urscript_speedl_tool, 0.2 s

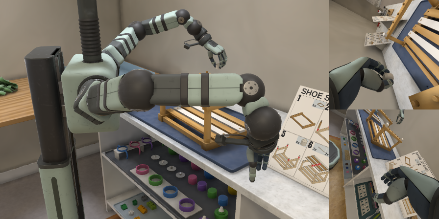R 210 459 712, -1 100 1, 33 -1 94, 42, tips 13 12 105, 18 66 105, 3 66 105, -11 67 102. L 235 397 1497, 24 96 14, -74 9 67, 16, tips 13 -25 104, 18 -53 105, 4 -54 105, -10 -48 102. Base. Camera 634, -1 38 93, 100 2 0

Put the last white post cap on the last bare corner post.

speedl(in_tool([0.001, 0.002, -0.001, 0.00, 0.00, 0.00]), a=5) # right
rq_move(122) # right
set_thumb([0.000, 0.000, 0.000]) # right
set_index([0.000, 0.000, 0.000]) # right
set_middle([0.000, 0.000, 0.000]) # right
set_ring([0.000, 0.000, 0.000]) # right
speedl(in_tool([0.005, 0.198, 0.015, -0.01, 0.03, -0.15]), a=5) # left
rq_move(250) # left
set_thumb([0.000, 0.000, 0.000]) # left
set_index([0.000, 0.000, 0.000]) # left
set_middle([0.000, 0.000, 0.000]) # left
set_ring([0.000, 0.000, 0.000]) # left
set_base([0.000, 0.000, 0.00])
